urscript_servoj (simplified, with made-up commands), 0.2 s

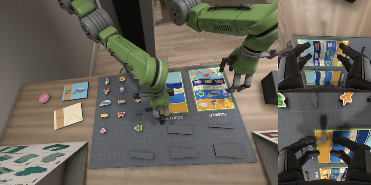R joints -37 13 48 38 144 118 -2, 491 131 826, 0 9 -100, -100 0 0, 36, tips 18 -26 131, 18 25 131, -18 21 131, -18 -21 130. L joints 31 -15 63 68 69 -158 -142, 423 403 880, 0 0 -100, 100 0 0, 76, tips 18 46 147, 18 -46 147, -18 -46 147, -18 46 147. Torso joints 691. Base. Camera 730 114 1415, -47 -11 -88, 3 99 -15
right: servoj([-0.6411, 0.2307, 0.8328, 0.6719, 2.5144, 2.0678, -0.0433])
right: rq_move(183)
right: set_thumb([0.018, -0.026, 0.131])
right: set_index([0.018, 0.025, 0.131])
right: set_middle([-0.018, 0.021, 0.131])
right: set_ring([-0.018, -0.021, 0.130])
left: servoj([0.5386, -0.2543, 1.0971, 1.1890, 1.1961, -2.7533, -2.4823])
left: rq_move(102)
left: set_thumb([0.018, 0.046, 0.147])
left: set_index([0.018, -0.046, 0.147])
left: set_middle([-0.018, -0.046, 0.147])
left: set_ring([-0.018, 0.046, 0.147])
set_torso([0.691])
set_base([0.000, 0.000, 0.0000])

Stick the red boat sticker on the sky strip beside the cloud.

right: servoj([-0.6107, 0.0918, 0.9556, 0.7413, 2.4661, 2.1564, -0.1200])
right: rq_move(192)
right: set_thumb([0.018, -0.024, 0.131])
right: set_index([0.018, 0.023, 0.131])
right: set_middle([-0.018, 0.023, 0.131])
right: set_ring([-0.018, -0.023, 0.130])
left: servoj([0.5381, -0.2553, 1.0975, 1.1901, 1.1958, -2.7533, -2.4819])
left: rq_move(101)
left: set_middle([-0.018, -0.047, 0.147])
